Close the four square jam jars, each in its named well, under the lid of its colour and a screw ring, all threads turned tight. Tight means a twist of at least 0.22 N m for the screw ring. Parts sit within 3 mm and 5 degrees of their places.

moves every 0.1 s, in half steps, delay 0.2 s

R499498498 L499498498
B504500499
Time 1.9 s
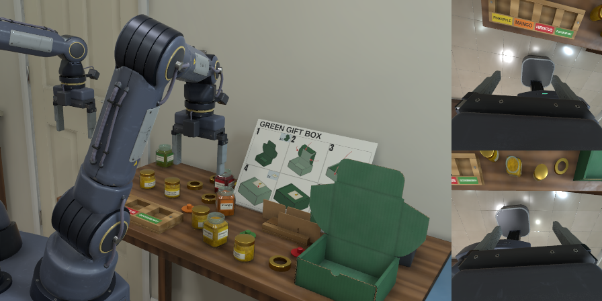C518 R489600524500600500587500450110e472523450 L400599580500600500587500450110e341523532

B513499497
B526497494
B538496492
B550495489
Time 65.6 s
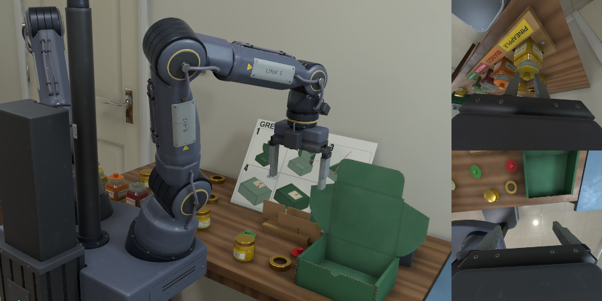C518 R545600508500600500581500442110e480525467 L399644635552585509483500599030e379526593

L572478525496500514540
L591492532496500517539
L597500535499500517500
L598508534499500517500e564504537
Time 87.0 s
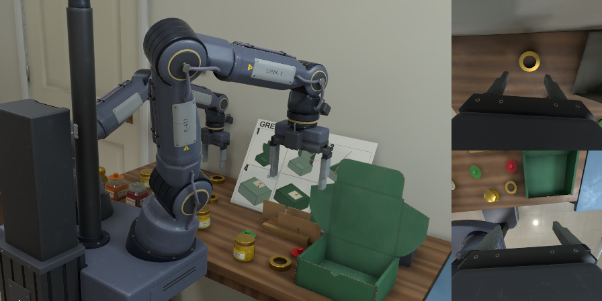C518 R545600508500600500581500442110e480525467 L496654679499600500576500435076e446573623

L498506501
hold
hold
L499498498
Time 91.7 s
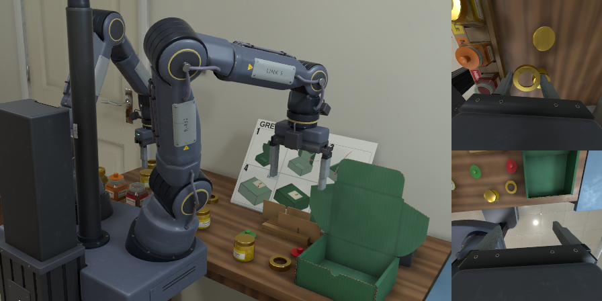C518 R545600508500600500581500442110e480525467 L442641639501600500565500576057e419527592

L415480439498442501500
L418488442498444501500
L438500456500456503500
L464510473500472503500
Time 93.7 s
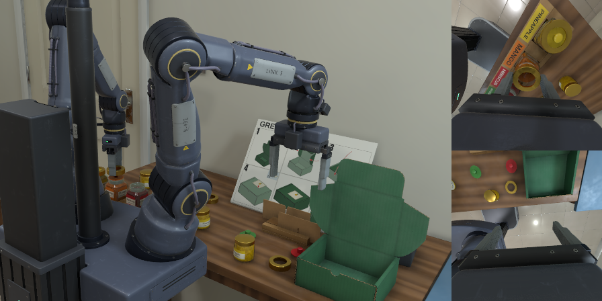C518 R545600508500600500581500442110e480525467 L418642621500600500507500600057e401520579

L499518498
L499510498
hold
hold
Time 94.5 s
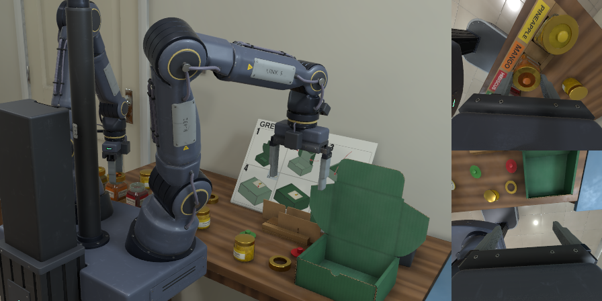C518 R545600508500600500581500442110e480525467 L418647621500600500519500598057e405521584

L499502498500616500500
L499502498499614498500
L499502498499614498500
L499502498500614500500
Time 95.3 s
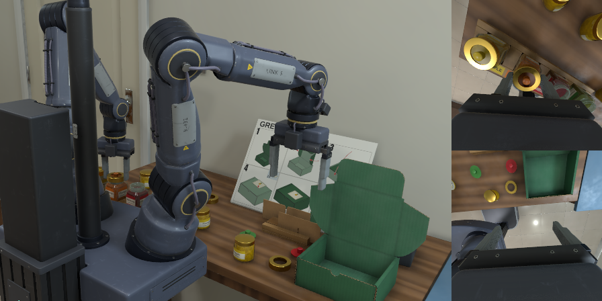C518 R545600508500600500581500442110e480525467 L418647621500600500596500473057e392523589

L497502500500614500500
L497502500500612500500
L497502500500614500500
L497502500500616500500
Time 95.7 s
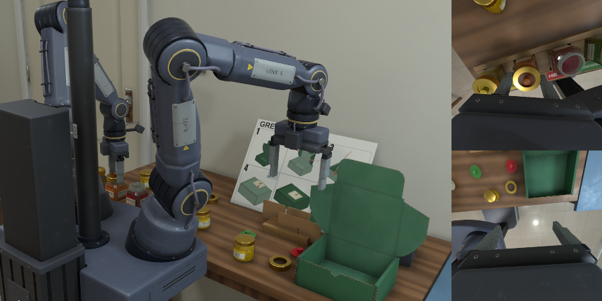C518 R545600508500600500581500442110e480525467 L418647621500600500546500411057e389523590

L497502500500614500500
L498502501500616500500
L498502501500614500500
L498502501500616500500
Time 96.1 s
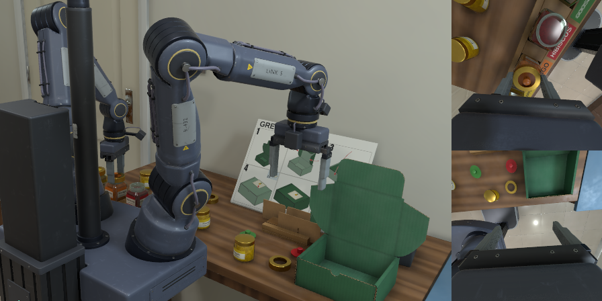C518 R545600508500600500581500442110e480525467 L418647621500600500465500406057e386524591

L498502501500614500500
L498502501500612500500
L498502501500614500500
L498502501500608500500
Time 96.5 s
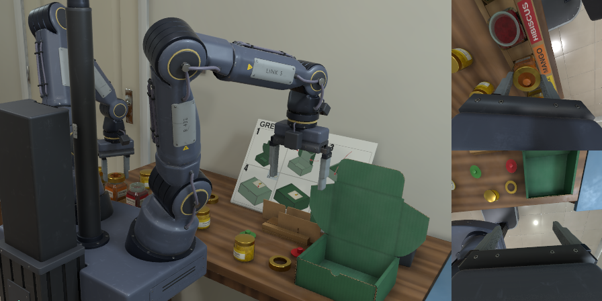C518 R545600508500600500581500442110e480525467 L418648621500600500407500462057e384525592

L498502501500570500500
L500502500500528500500
hold
hold
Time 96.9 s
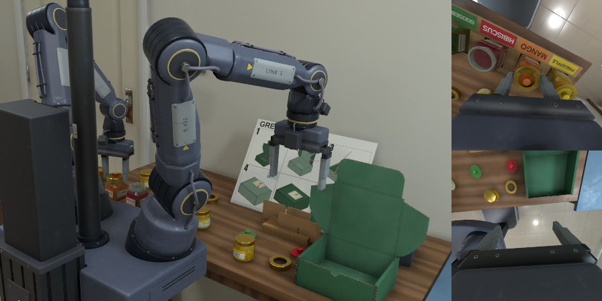C518 R545600508500600500581500442110e480525467 L418648621500600500405500530057e382525593

L500500500
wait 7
L499500498500500500510
L499500498500500500508
hold
hold
hold
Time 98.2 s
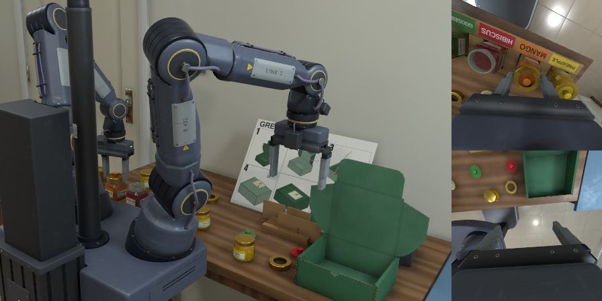C518 R545600508500600500581500442110e480525467 L418648621500600500405500532057e382525593

hold
L500498500
L500500500500472500500
L500500500502430499500
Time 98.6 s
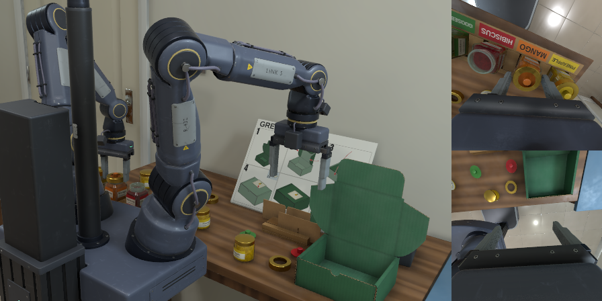C518 R545600508500600500581500442110e480525467 L418648621500600500405500532065e382525593

L498502501500402500500
L500500500500394500500
L500500500500390500500
L499498498500390500500
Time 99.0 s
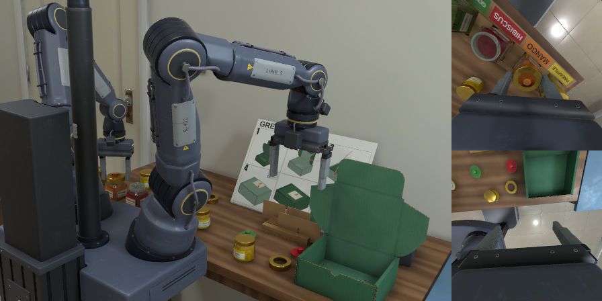C518 R545600508500600500581500442110e480525467 L418648621500600500400500491065e383525592

L499498498500392500500
L499500498501392502500
L499500498500394500500
L499500498500390500500
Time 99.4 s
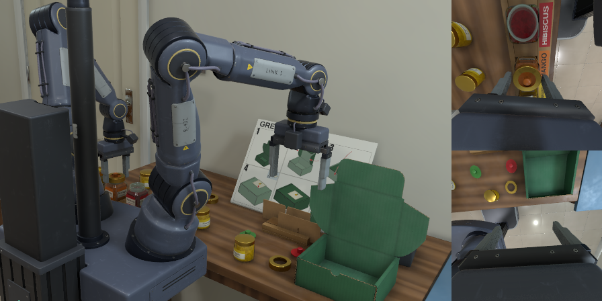C518 R545600508500600500581500442110e480525467 L418648621500600500438500421065e385525592

L500498500500388500500
L500500500500392500500
L500500500500394500500
L499500498500392500500
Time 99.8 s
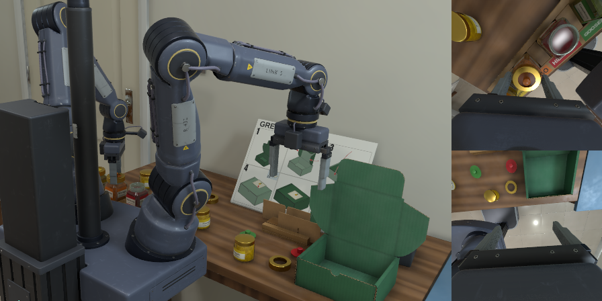C518 R545600508500600500581500442110e480525467 L418648621500600500514500401065e387524591

L499498498500390500500
L499498498500392500500
L499500498500394500500
L499500498500392500500e523496493
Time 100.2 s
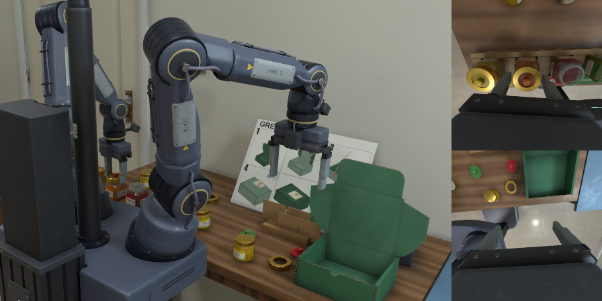C518 R545600508500600500581500442110e480525467 L418648621500600500580500441065e389523590

L500500500500420500500
L500498500500460500500
hold
L499500498500500500480
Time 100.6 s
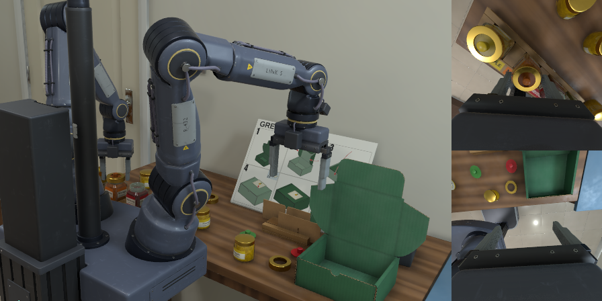C518 R545600508500600500581500442110e480525467 L418648621500600500600500508065e393523589

hold
hold
hold
hold
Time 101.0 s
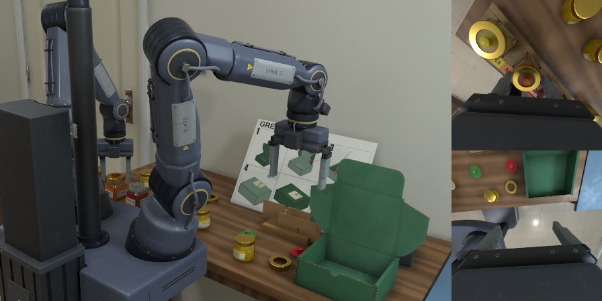C518 R545600508500600500581500442110e480525467 L418648621500600500599500513065e394523589

hold
hold
L500498500502528499500
L500498500500574500500
L498500501500602500500
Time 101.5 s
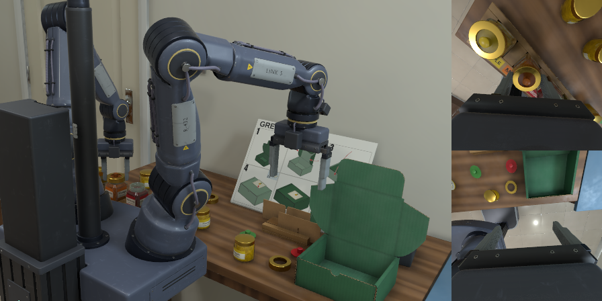C518 R545600508500600500581500442110e480525467 L418648621500600500599500510057e394523589

L497500500499612498500
L499500498499612498500
L499500498500612500500
L499500498500612500500
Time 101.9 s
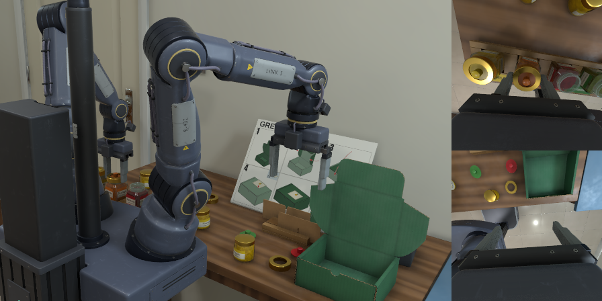C518 R545600508500600500581500442110e480525467 L418648621500600500581500441057e390523590

L499500498500612500500
L499500498500612500500
L499498498500612500500
L499498498500612500500
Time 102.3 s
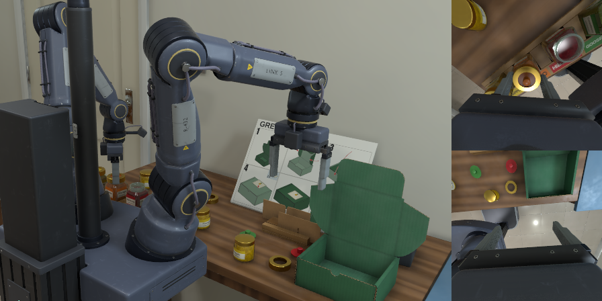C518 R545600508500600500581500442110e480525467 L418648621500600500511500401057e387524591

L499498498500612500500
L499498498500612500500
L499498498500614500500
L499498498500590500500
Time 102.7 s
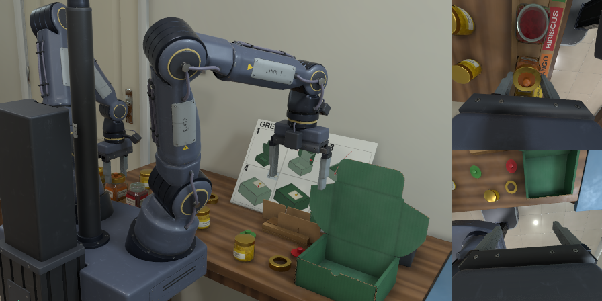C518 R545600508500600500581500442110e480525467 L418648621500600500435500424057e385525592

L499498498500554500500
L499498498498532501500
L499498498498524501500
L499498498500522500500
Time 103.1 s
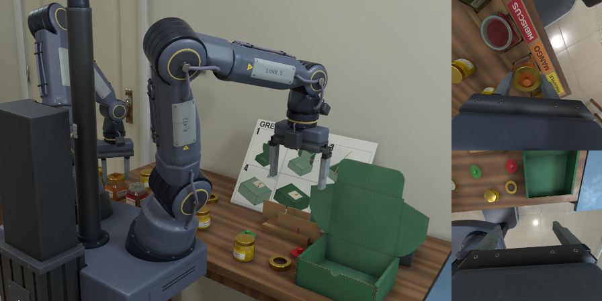C518 R545600508500600500581500442110e480525467 L418649621501600500405501470057e383525593

L499498498500524500500
L499498498500524500500
L499498498500526500500
L499500498500496500500
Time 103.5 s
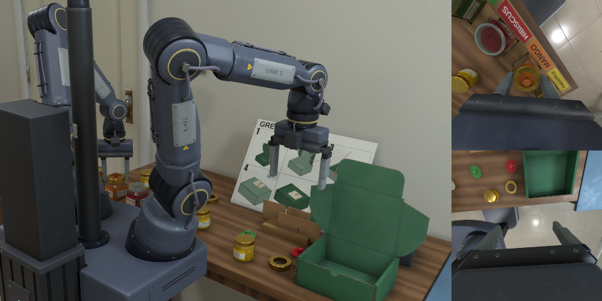C518 R545600508500600500581500442110e480525467 L418649621501600500401501486057e383525593

hold
hold
hold
hold
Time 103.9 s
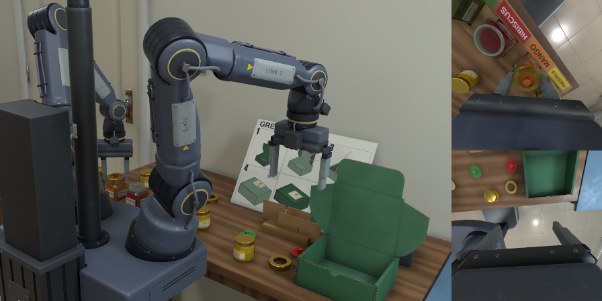C518 R545600508500600500581500442110e480525467 L418649621501600500401501486056e383525593

L499498498500498500514
hold
hold
hold
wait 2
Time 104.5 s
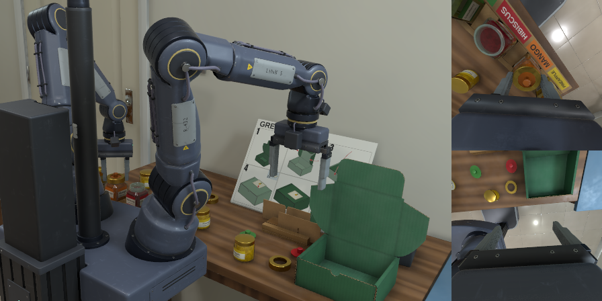C518 R545600508500600500581500442110e480525467 L418648621501600500401500485065e383525593

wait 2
R502510509502504499500 L500482500
R504524520505506496460 L497462500500496500500
R510546536509512492460 L479436500500474500500
R515562551512518490460 L459420501500450500500
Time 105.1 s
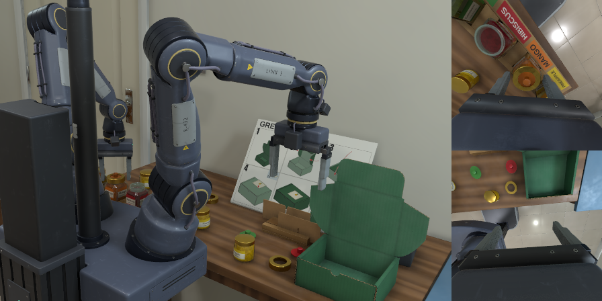C518 R545601509501600500581500441110e480525467 L418647621500600500401500485070e382525592

R515574561514520488500 L439416503500432500500
R517576565515520487460 L425420504498420501500
R518580567515522487460 L415422505498414501500
R518578564514522485466 L415426505498414501500
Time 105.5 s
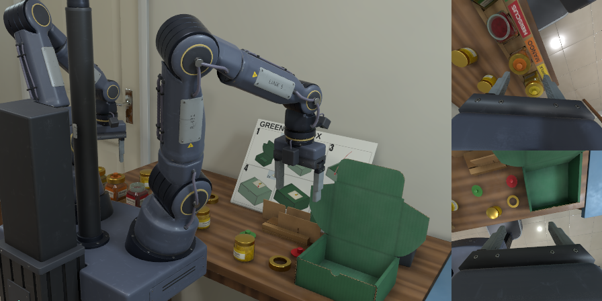C518 R548613519507599507574499432084e486523472 L410632622501600501411501455070e373522575

R521578564512522484500 L412432505498416501500
R521576561512522484500 L415442505500422500500
R517570554511520485500 L437468504498444501500
R514562546509516487500 L462492501498464501500
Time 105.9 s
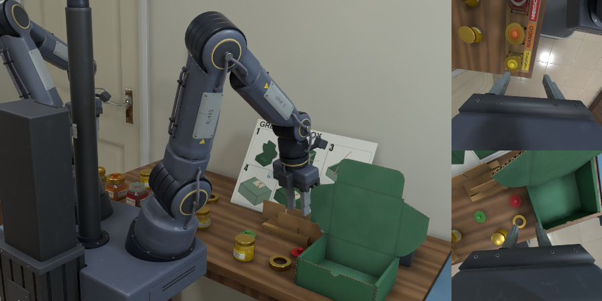C518 R552630532519597514562499421036e499522482 L392616623501600500454500411070e368523557

R512556545508514488500 L477506501500478503500
R510548536506514489500 L489504502501488502500
R508542528506512492500
R506538522506510492500
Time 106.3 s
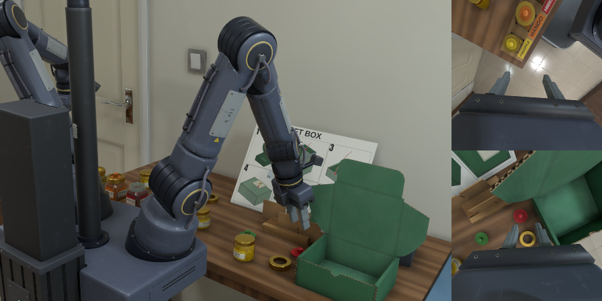C518 R556644543530594517551499414036e514525495 L383612623500600500483500401070e369523553

R507536518505510490500
R506534516503508492500e540526531
R505528512503508495500e539526514
R504512505e522514504
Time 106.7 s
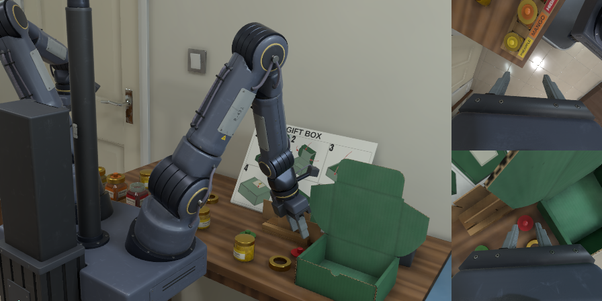C518 R557653548537591518545499410036e520528509 L382612624500600500485500401070e369523553

Re507504502
R500498500502500499500 L497500497
hold
hold
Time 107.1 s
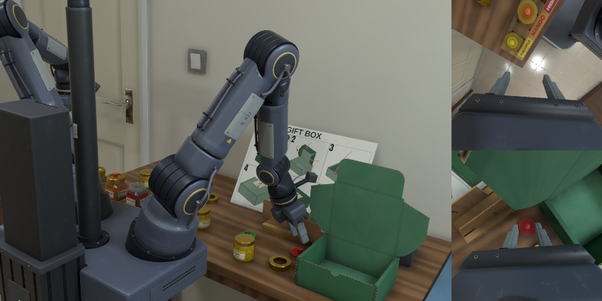C518 R558657550540590517541499409036e526531511 L382612624500600500485500401070e369523553

R502506499
R502516499
R504532499
R504540499
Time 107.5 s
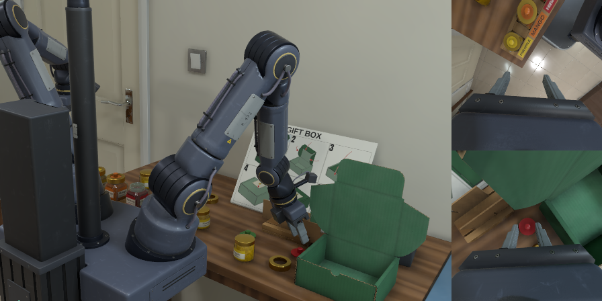C518 R558657550540590518541500409036e527532511 L382613624500600500485500401070e369523553

R502536499
R500524500
hold
R499502498
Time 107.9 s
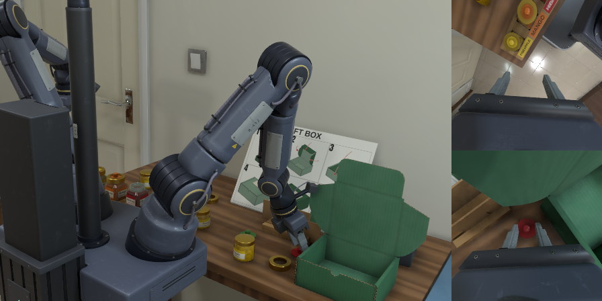C518 R559665550540590518541500409036e534538513 L382612624500600500485500401070e369523553

hold
R499498498500500500472
hold
hold
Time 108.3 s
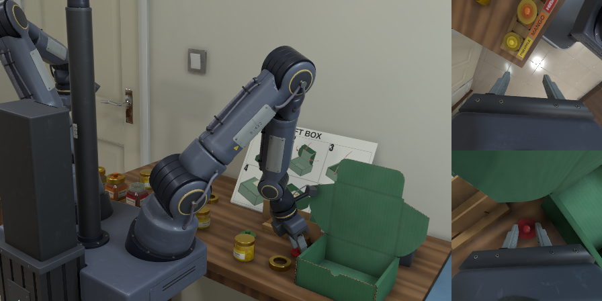C518 R559666550540590518541500409036e536540513 L382612624500600500485500401070e369523553

hold
hold
hold
R499500498
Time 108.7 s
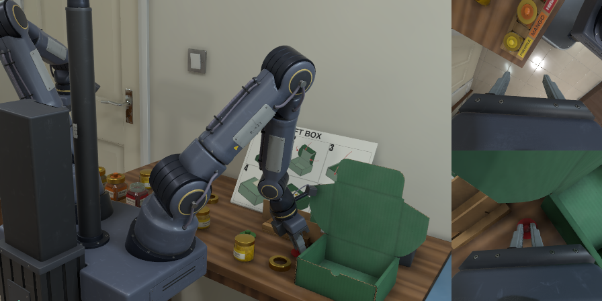C518 R559666550540590518541500409014e536539513 L382612624500600500485500401070e369523553

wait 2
R499484498
R496466501500498500500
R478444508500486500500e442454484
R456432520500474500500e425444478
R432434532500468500500e427452476
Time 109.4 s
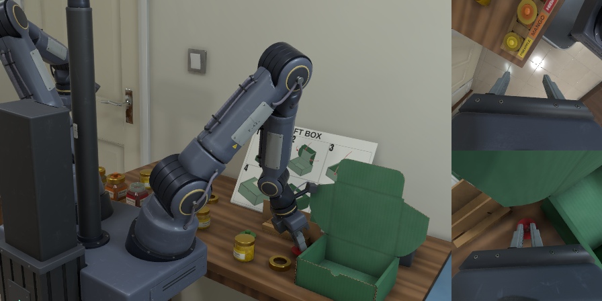C518 R559663550540590518542500409014e532537512 L382612624500600500485500401070e369523553

R418450539500466500500e442466482
R409464544500466500500
R406472547501466502500
R403478547501464502500
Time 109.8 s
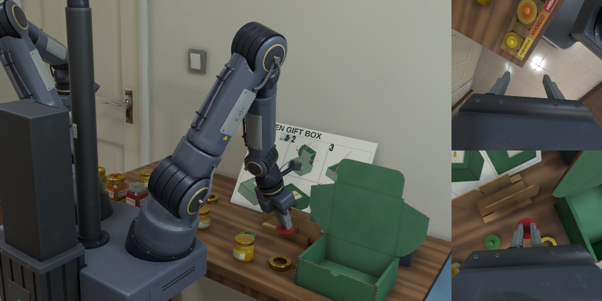C518 R546650557535590526561500420014e518527508 L382613624500600500485500401070e369523553

R402484545500464500500
R402484545500466500500
R403484547501466502500
R403486547501464502500
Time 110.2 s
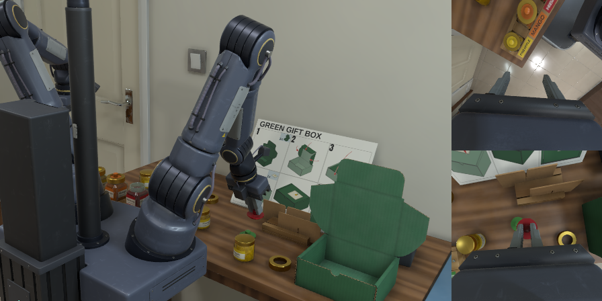C518 R525645567527590534579499439014e513524508 L382612624500600500485500401070e369523553

R402486545500466500500
R400484547500464500500
R403484544500466500500
R399484545501464502500
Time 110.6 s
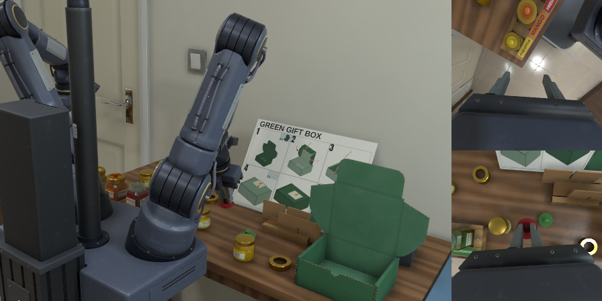C518 R504642577518590540592499460014e509524514 L382612624500600500485500401070e369523553

R399484545501464502500
R403486544501466502500
R402486545498466501500
R399484545498464501500
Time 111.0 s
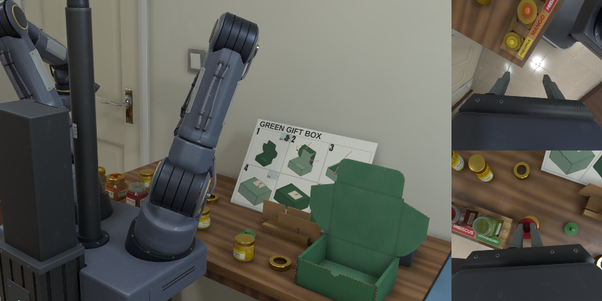C518 R483639587507590543599499485014e506524522 L382613624500600500485500401070e369523553

R399484545501464502500
R400486544501464502500
R403490541501466502500
R403496541500466500500
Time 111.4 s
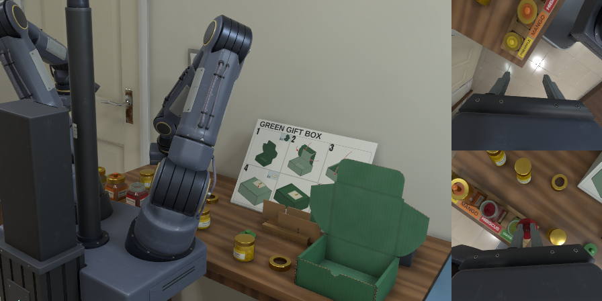C518 R462636597496590543599500511014e502526533 L382613624500600500485500401070e369523553

R409502539500468500500
R439510527501476502500
R462516514501484502500
R487510503501492502500
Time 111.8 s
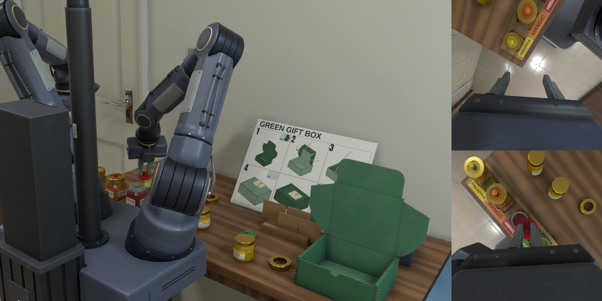C518 R442635606486590540594500534014e498532546 L382613624500600500485500401070e369523553

R497502500
hold
hold
hold
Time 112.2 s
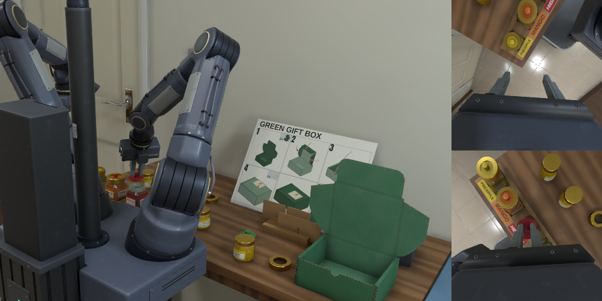C518 R436637608482590540591500542014e497535550 L382613624500600500485500401070e369523553

R502500496
R503500495
hold
R503498497
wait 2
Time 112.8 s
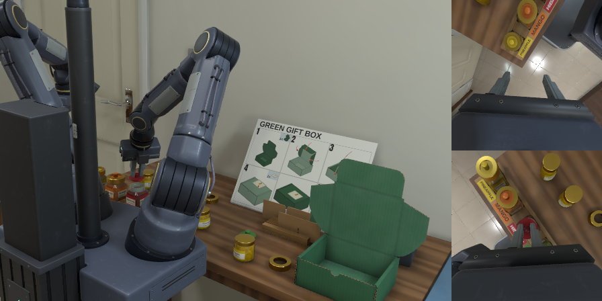C518 R437638608482590540591500542014e497534550 L382613624500600500485500401070e369523553

R500506497
R502514499
R502522499
R502522499
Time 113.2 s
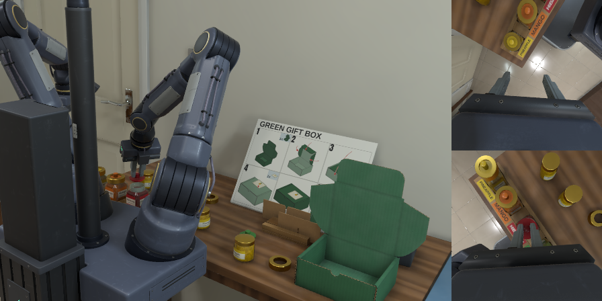C518 R437639608482590540591500542014e497534550 L382613624500600500485500401070e369523553

R500520497502500499500
R500518497
R500510497
hold
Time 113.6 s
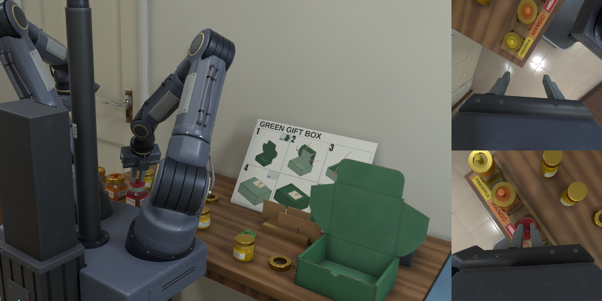C518 R437643608482590540591500542014e494535552 L382613624500600500485500401070e369523553

hold
R502500496500500500516
hold
hold
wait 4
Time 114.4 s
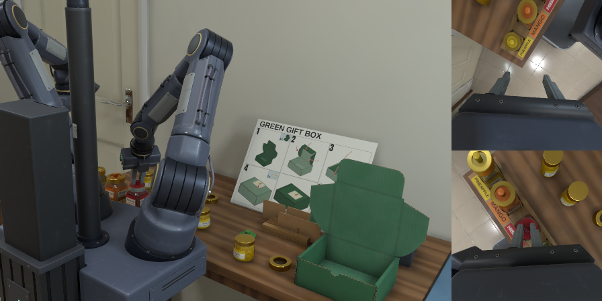C518 R437644608482590540591500542014e493536553 L382613624500600500485500401070e369523553

hold
hold
R503482497
R510466494497500500506
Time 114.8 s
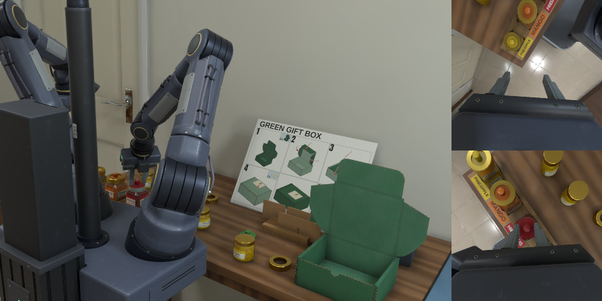C518 R437644608482590540591500542030e493536553 L382613624500600500485500401070e369523553

R542464482493500498500
R577476467490500495500
R599490459488500495500e580496452
R604500455488500495500e579502450
